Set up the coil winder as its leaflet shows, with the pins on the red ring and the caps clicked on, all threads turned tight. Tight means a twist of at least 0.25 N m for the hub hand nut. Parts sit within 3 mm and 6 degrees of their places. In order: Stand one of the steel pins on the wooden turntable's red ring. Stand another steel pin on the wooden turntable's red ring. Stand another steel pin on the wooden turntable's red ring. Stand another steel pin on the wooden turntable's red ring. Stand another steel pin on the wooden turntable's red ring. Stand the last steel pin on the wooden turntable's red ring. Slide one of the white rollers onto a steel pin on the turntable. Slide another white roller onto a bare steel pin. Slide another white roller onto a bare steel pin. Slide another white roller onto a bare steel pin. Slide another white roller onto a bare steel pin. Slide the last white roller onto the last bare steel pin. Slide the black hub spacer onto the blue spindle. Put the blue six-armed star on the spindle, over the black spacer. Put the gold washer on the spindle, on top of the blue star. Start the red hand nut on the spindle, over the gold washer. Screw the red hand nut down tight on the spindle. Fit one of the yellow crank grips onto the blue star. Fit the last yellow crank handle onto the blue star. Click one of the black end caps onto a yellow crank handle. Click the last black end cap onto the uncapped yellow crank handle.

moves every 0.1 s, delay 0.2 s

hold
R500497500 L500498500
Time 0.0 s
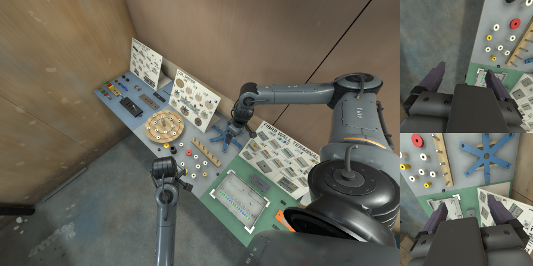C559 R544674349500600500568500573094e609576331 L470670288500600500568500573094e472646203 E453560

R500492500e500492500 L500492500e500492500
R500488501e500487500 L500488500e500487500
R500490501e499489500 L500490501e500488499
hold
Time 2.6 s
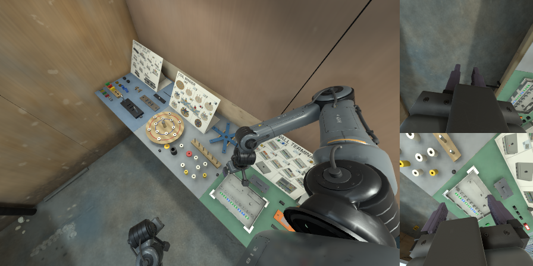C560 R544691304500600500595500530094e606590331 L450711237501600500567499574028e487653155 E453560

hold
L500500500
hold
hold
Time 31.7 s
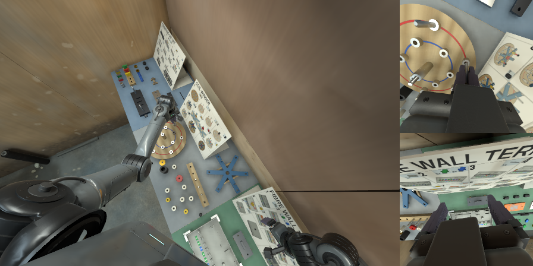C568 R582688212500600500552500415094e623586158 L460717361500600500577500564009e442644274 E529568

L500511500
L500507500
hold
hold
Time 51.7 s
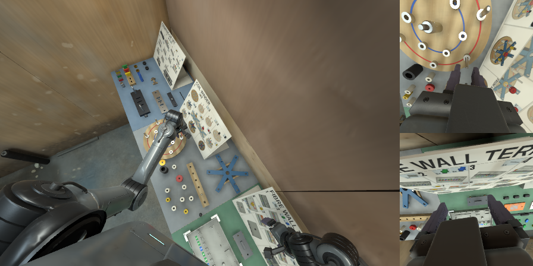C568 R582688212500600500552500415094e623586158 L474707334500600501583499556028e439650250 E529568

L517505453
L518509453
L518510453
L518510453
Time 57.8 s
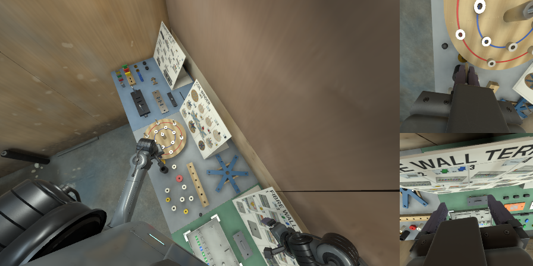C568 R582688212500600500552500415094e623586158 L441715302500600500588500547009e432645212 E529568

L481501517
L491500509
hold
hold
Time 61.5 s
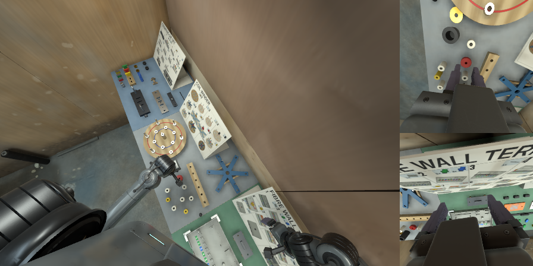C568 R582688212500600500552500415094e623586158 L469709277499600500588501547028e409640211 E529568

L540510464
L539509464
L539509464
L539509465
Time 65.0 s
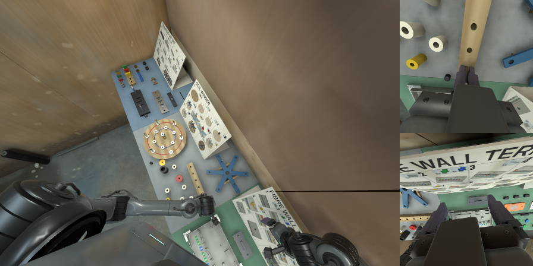C568 R582688212500600500552500415094e623586158 L511732239500600500593500537009e424650239 E529568

L497464503
L493458508
L484469522
L474486536
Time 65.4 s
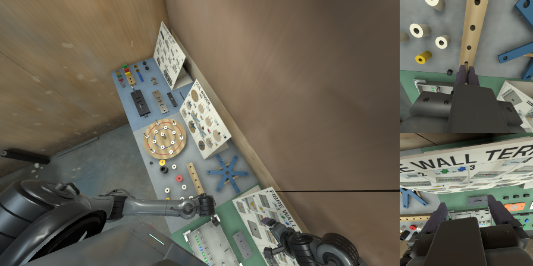C568 R582688212500600500552500415094e623586158 L510722239501600500593499537009e421649240 E529568

L469496542
L468500543
L469502544
L469502544
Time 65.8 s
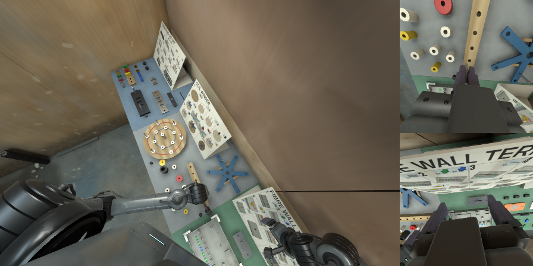C568 R582688212500600500552500415094e623586158 L500714253500600500593500537009e412647236 E529568

L469502544
L469502544
L469502544
L469502544
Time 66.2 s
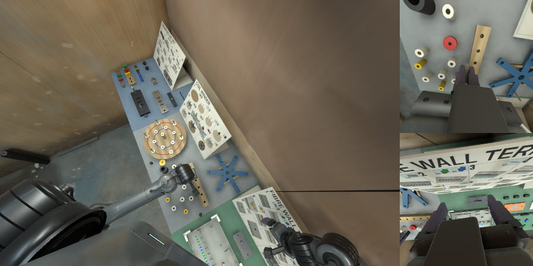C568 R582688212500600500552500415094e623586158 L486714272500600499593500537009e410645225 E529568

L468502544
L469502544
L470502543
L471502541
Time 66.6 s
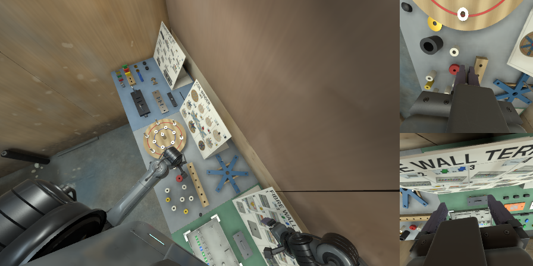C568 R582688212500600500552500415094e623586158 L472715291501600499593500537009e420646219 E529568

L477501532
L485500522
L493500510
L498500503
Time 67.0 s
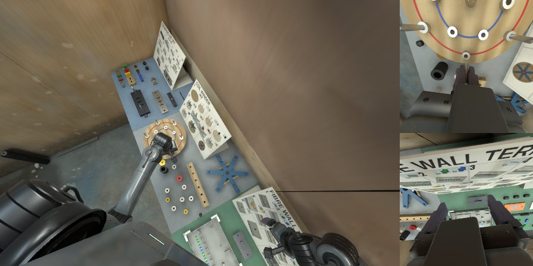C568 R582688212500600500552500415094e623586158 L460716308501600500593500537009e430649224 E529568

hold
hold
L501502500
L501505499
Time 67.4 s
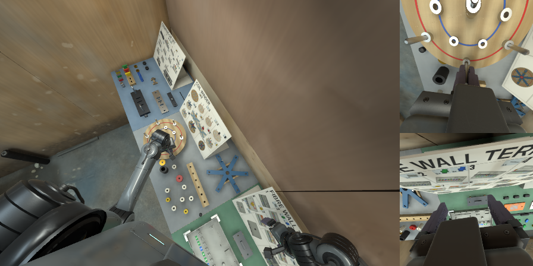C568 R582688212500600500552500415094e623586158 L458716311500600500593500537009e431649226 E529568

L500507500
L499510500
L500511500
L500510500
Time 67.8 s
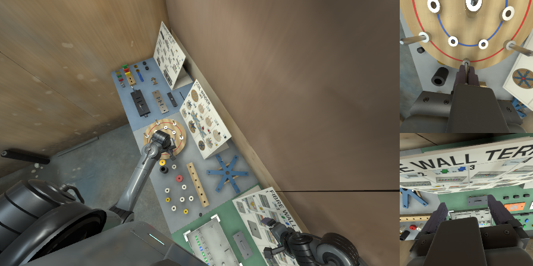C568 R582688212500600500552500415094e623586158 L458719311500600500593500537009e430649226 E529568

L500506500
hold
hold
hold
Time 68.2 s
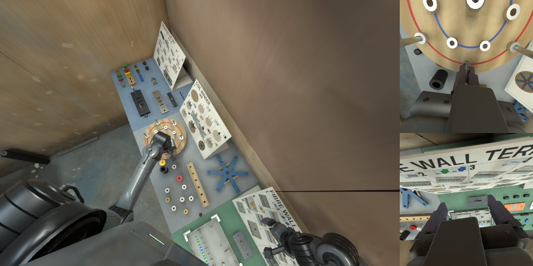C568 R582688212500600500552500415094e623586158 L458722311500600500593500537009e430649227 E529568

L500501500500500500519
hold
hold
hold
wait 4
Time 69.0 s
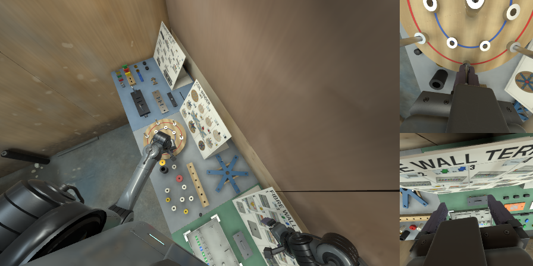C568 R582688212500600500552500415094e623586158 L458722311500600500593500537011e430649227 E529568

L500498500
L500489500
L500479500
L501466499500499500500
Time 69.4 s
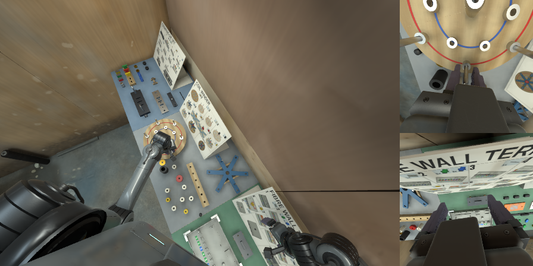C568 R582688212500600500552500415094e623586158 L458722311500600500593500537028e430649227 E529568

L501459496500497500514
L503477488500491500500e502498488
L504501481500484500500
L505517478500482500500
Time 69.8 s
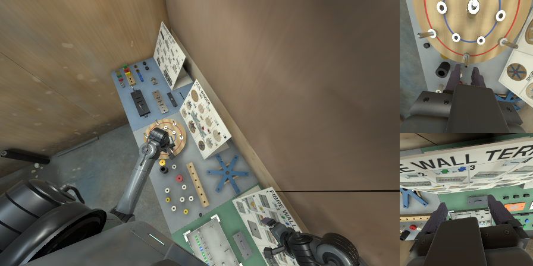C568 R582688212500600500552500415094e623586158 L458707310500600501591499541028e432649224 E529568

L505524478500482500500
L505527478500482500500
L506528478500482500500
L505528479500483500500
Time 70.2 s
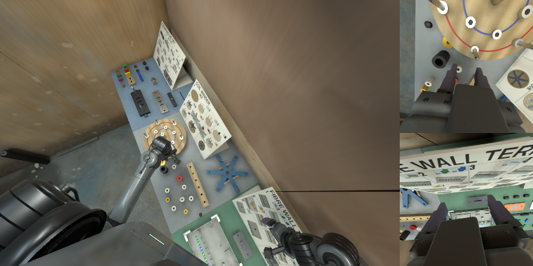C568 R582687212500600500552500415094e623586158 L460715300500600500577500564042e426647218 E529568

L505525480500484499500
L504520484500487499500
L503513489500491500500
L501506496
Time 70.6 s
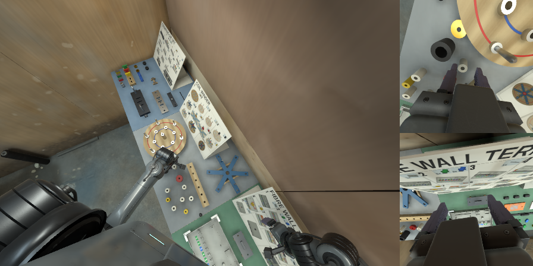C568 R582688212500600500552500415094e623586158 L463726291500600500558500581042e422645215 E529568

L500502499500499500500
hold
hold
L500510500
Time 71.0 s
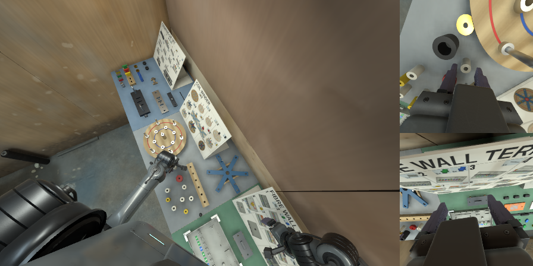C568 R582688212500600500552500415094e623586158 L463729289500600500553500585042e422645214 E529568

L501520499
L501523499
L501519500
L500511500
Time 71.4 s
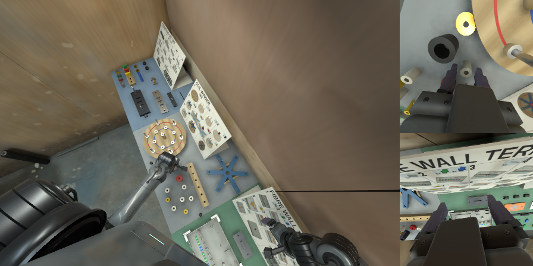C568 R582687212500600500552500415094e623586158 L463735289500600500553500585042e423646215 E529568

hold
hold
L500500500500500500460
L500500500500500500460
L500500500500500500460
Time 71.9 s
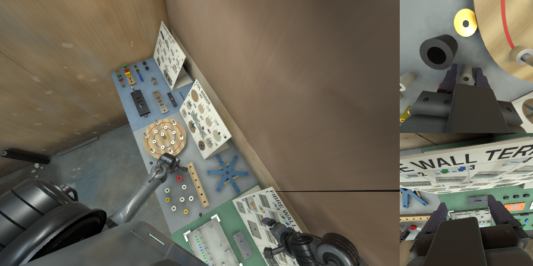C568 R582688212500600500552500415094e623586158 L463739289500600500553500585042e425646216 E529568

hold
hold
L500500500500500500470
hold
hold
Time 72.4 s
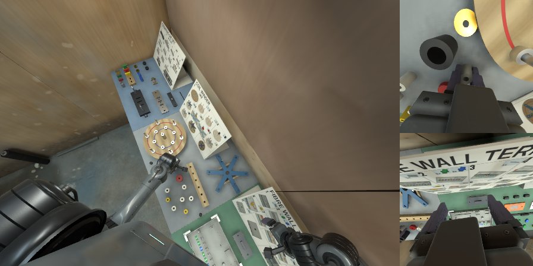C568 R582688212500600500552500415094e623586158 L463739289500600500553500585025e425646216 E529568

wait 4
L500490501
L499478504
L495467510
L492458517
L491454521
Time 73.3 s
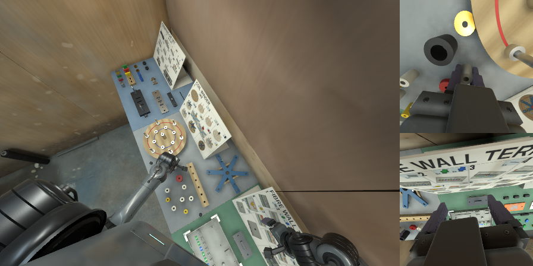C568 R582687212500600500552500415094e623586158 L463734290500600500553500585025e424646215 E529568

L491454523
L489457527
L486462532
L483471538
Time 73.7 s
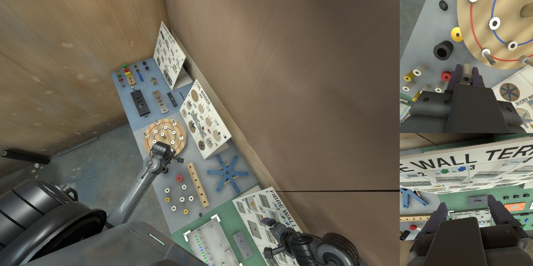C568 R582688212500600500552500415094e623586158 L460714298500600500553499585025e425646215 E529568

L482481543
L480491547
L479499548
L479504548
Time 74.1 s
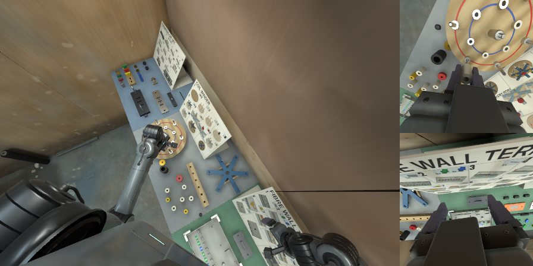C568 R582687212500600500552500415094e623586158 L452701314501600500553500585025e432649226 E529568

L479507548
L479507548
L480507548
L480507547
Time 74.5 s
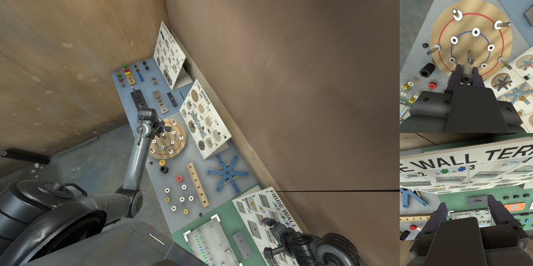C568 R582687212500600500552500415094e623586158 L443703336500600499553500585025e436651246 E529568

L480506544
L484504534
L490503523
L496502511
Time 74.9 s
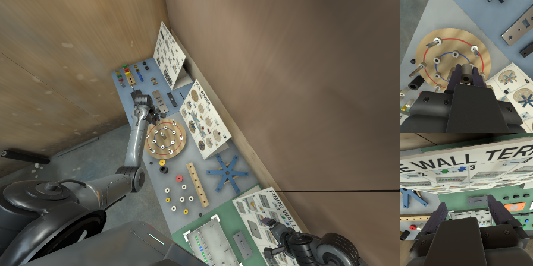C568 R582687212500600500552500415094e623586158 L434706356500600499553500585025e435647266 E529568

L499501503
hold
hold
L500500499
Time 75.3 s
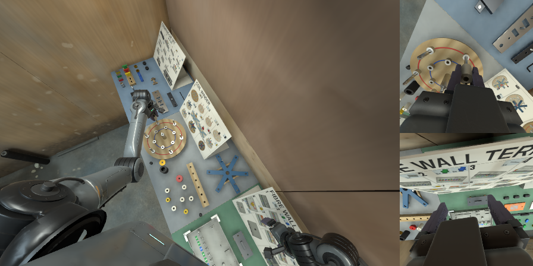C568 R582688212500600500552500415094e623586158 L431707363500600500553500585025e435645272 E529568

L500501498
L500505499
L500510500
L500513500
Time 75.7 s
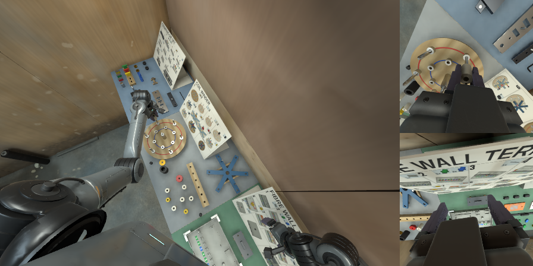C568 R582688212500600500552500415094e623586158 L431707362500600500553500585025e435645272 E529568

L500517500
L500524500
L500529500
L500524500
